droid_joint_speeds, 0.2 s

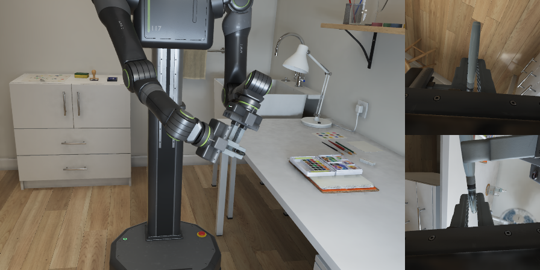R joints 41 -14 37 57 -78 -14, 533 150 187, -20 87 -46, -19 42 89, 12. L joints 8 0 106 25 -99 23, 466 140 185, 20 -42 -89, -19 87 -45, 13. Torso joints 857. Camera 1510 -163 562, -93 19 -31, 19 98 5

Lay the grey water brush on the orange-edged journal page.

[0.00, 0.00, 0.00, 0.00, 0.00, 0.00, 1.00, -0.13, -0.08, 0.13, -0.07, -0.03, -0.05, 0.97, 0.000]
